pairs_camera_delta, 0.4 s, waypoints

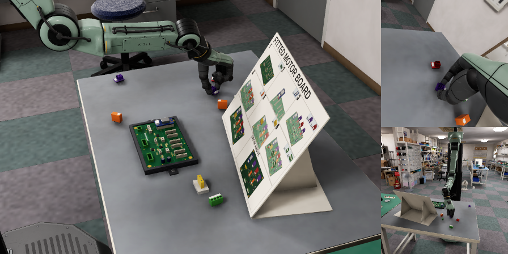R 74 -127 1565, 4 82 58, 72 -42 55, 6, tips 20 38 149, 21 74 151, 8 53 90, -14 48 80. Base. Camera 819, -4 -82 -57

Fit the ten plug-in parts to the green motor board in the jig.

position x=+0 y=+0 z=+0 rotation rx=-0.5 ry=+0.1 rz=+0.6 grip=-6 thumb thumb_x=+0 thumb_y=+5 thumb_z=-1 index index_x=+1 index_y=-8 index_z=-2 middle middle_x=+0 middle_y=+0 middle_z=-2 ring ring_x=+0 ring_y=+0 ring_z=-2
